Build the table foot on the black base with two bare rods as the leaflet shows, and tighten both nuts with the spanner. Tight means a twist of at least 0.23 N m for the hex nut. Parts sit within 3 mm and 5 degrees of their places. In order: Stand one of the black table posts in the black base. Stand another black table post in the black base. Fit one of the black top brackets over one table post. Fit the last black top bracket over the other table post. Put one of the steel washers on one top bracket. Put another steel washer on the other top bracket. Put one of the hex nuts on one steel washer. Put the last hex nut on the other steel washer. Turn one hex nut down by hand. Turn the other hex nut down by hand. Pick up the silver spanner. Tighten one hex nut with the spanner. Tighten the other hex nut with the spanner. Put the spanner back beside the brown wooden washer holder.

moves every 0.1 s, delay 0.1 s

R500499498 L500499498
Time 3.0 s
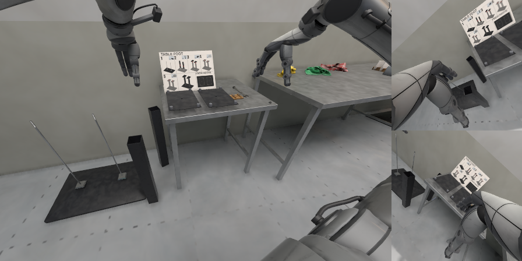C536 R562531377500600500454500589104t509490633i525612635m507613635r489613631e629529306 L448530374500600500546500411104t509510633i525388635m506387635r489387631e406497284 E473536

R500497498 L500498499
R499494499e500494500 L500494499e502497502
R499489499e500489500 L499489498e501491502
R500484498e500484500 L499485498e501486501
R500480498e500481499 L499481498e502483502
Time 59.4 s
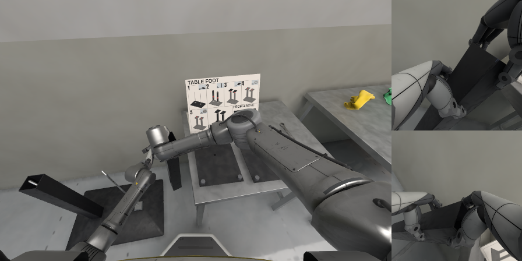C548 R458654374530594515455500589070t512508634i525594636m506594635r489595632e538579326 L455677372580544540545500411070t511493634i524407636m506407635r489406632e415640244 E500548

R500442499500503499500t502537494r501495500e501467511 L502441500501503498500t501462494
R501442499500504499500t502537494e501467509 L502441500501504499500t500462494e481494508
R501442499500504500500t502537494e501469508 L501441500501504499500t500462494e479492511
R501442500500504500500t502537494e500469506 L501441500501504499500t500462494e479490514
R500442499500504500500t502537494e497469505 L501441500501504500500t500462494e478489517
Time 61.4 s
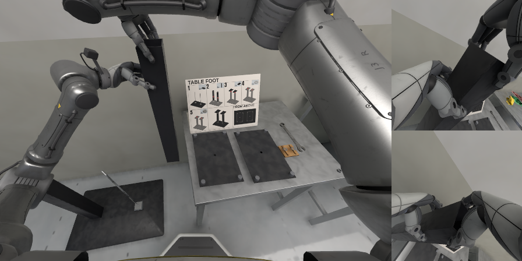C548 R462537373534594503489501599070t512508634i525593636m506594635r489595632e535504325 L459560373590543510511499401070t511493634i524407636m506407636r489407631e377599286 E500548

R509443496500504500500t503538494e491469480 L508442497501504499500t498462493m500512498
R509443497500504500500t503537494e487471478 L508442497501504499500t498462493
R508446497501504500500t503538494r500495500e485471475 L508445498501504500500t498462494
R508448496501503500500t503538494e484478478 L507447497501503500500t498462494
R507455496501503501500t503538494e484487484 L506454497501503500500t498462494
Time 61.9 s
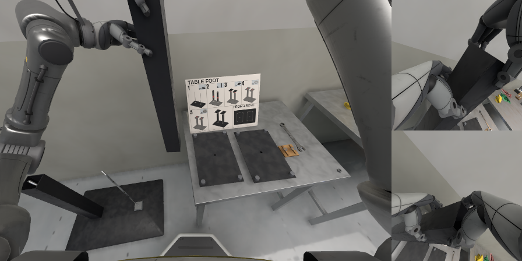C548 R466509373535594501496500600070t512508634i525593636m506594636r489595632e531484313 L463532372591542503504500400070t511493634i524407636m506407635r489407631e376579301 E500548

R506466497t503538494e485494489 L505465497t497462493
R504479497500501500500t503538494e487499492 L503478498500501500500t497462493
Rt503538494e490501496 L502489498t497462493
Rt503538494 Lt497462493r500506500
Rt503538494 Lt497462493
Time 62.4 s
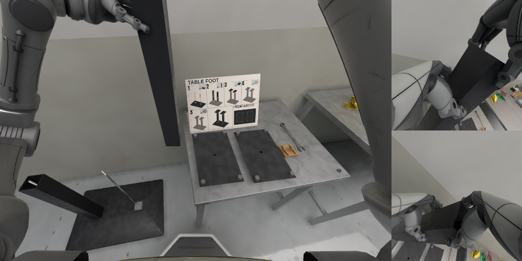C548 R467497372534594500499501600070t512507634i525593636m506594636r489595632e526479307 L465520372590543501501499400070t511493634i524407636m506407635r489407631e378568307 E500548

R502497497501500500500t503538494 Lt497462493m501512498
Rt503538494 Lt497462494 B498503501
Rt503538494 Lt497462494 B491512504
Rt503538494 Lt496462494 B482523508
Rt503538494 Lt496462493 B474534512
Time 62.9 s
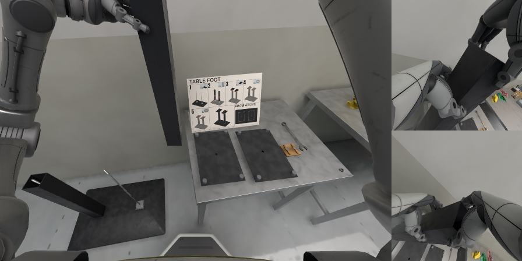C548 R467497372534594500499501600070t512507634i525593636m507594636r489594632e525479306 L465520372590543501501499400070t511493634i524407636m507407635r489407631e377568307 E500548

Rt503538494 Lt496462493 B469542516
Rt503538494 Lt496462493 B466545517
Rt503538494 Lt496462493 B466544517
Rt503538494 Lt496462493 B469540515
Rt503538494 Lt496462493 B476532512
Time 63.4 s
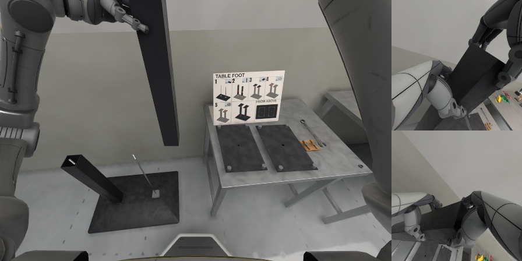C548 R467497372535594500499500600070t512507634i525593636m506594636r489595632e530479309 L464520372591542501501500400070t511493634i524407636m507407635r489407631e382568310 E500548

Rt503538494 Lt496462493 B484521508
Rt503538494 Lt496462493 B493510504
Rt503538494 Lt496462493 B498509503
Rt503538494 Lt496462494 B499519506
R497498497t503538494 Lt496462494 B497532509
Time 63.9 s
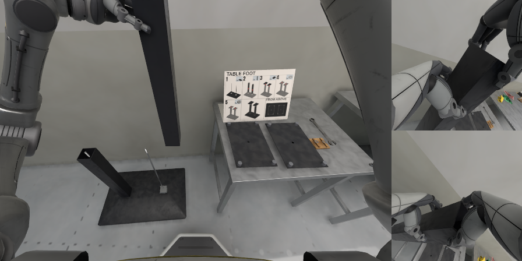C548 R468497373534594500499500600070t512507634i525593636m507594636r489595632e527479308 L465520373590543501501499400070t511493634i524407636m507407635r489407631e378568308 E500548

Rt503538494 Lt495462493i500521498 B496542513
Rt503538494r499495500 Lt495462493 B496549516
Rt503538494 Lt495462493 B495550516
Rt503538494 Lt495462493 B495547514
Rt503538494i499480498 Lt495462493 B497539512
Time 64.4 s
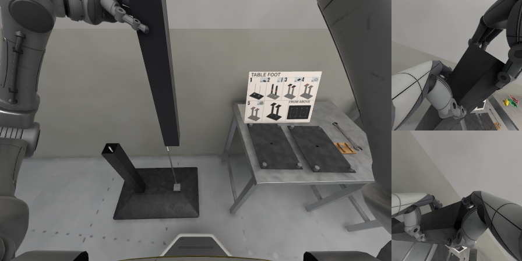C548 R467497372535594500499500600070t512507634i525593636m506594636r488594632e530479307 L464520372591542501501500400070t511493634i524407636m507407635r489407631e382568308 E500548

Rt503538494 Lt495462494 B498528509
Rt503538494 Lt495462494 B499514505
Rt503538494 Lt495462493
Rt503538494 Lt495462493
Rt503538494 Lt495462493
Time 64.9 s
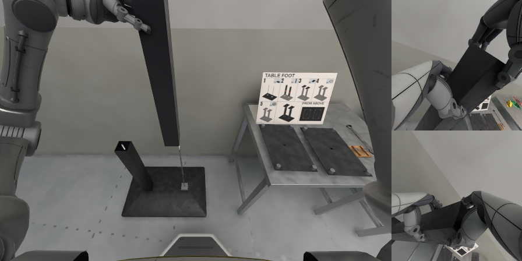C548 R468497372534594500499500600070t512507634i525593636m507594636r488594632e528479308 L466520372591543501501499400070t511493634i524407636m507407635r489407631e379568308 E500548

Rt503538494 Lt495462493
Rt503538494 Lt495462493
Rt503538494 Lt495462493
Rt503538494 Lt495462493
Rt503538494r501495499 Lt495462493
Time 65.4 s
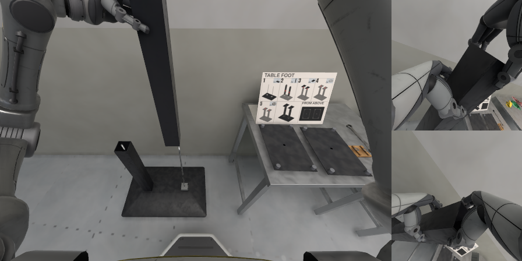C548 R467497372535594500499500600070t512507634i525593636m507594636r488594632e526479307 L465520372591542501501500400070t511493634i524407636m507407635r489407631e378568307 E500548

Rt503538494 Lt494462493
Rt503538494 L500495497t494462493
R502500497t503538494r500494500 L500498498t494462493
R505505498501500499500t503538494 L503503499t494462493m500512498
R508510499t503538494e509503506 L507509500501500499500t494462493
